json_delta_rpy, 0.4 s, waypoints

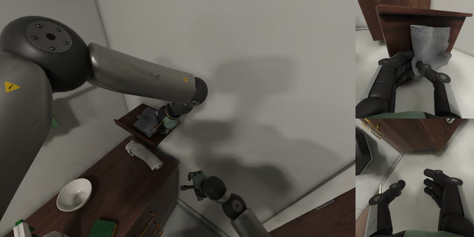R 434 -142 89, 45 10 -89, 89 3 46, 40, tips 0 -30 145, 23 28 146, 0 28 147, -23 28 146. L 612 -6 350, 48 31 -82, 60 57 56, 5, tips 0 11 145, 23 -10 147, 0 -12 147, -23 -9 146. Base. Head -8 42. Camera 137 -14 809, 74 -10 -67, -14 -99 0

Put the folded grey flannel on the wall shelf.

{"right": {"position": {"x": 0.4, "y": 0.6, "z": 0.8}, "rotation": {"roll": 0.0, "pitch": 0.0, "yaw": -0.5}, "thumb": {"thumb_x": 0.0, "thumb_y": 1.0, "thumb_z": -0.5}, "index": {"index_x": 0.0, "index_y": 0.1, "index_z": -0.3}, "middle": {"middle_x": 0.0, "middle_y": 0.7, "middle_z": 0.2}, "ring": {"ring_x": 0.0, "ring_y": -0.4, "ring_z": 0.7}}, "left": {"position": {"x": -4.4, "y": -5.3, "z": -0.9}, "rotation": {"roll": 0.0, "pitch": 0.2, "yaw": 0.1}, "grip": 0.00, "thumb": {"thumb_x": 0.0, "thumb_y": -1.0, "thumb_z": -1.1}, "index": {"index_x": 0.0, "index_y": 0.3, "index_z": 0.0}, "middle": {"middle_x": 0.0, "middle_y": 2.7, "middle_z": -1.0}, "ring": {"ring_x": 0.0, "ring_y": 0.7, "ring_z": -0.2}}}
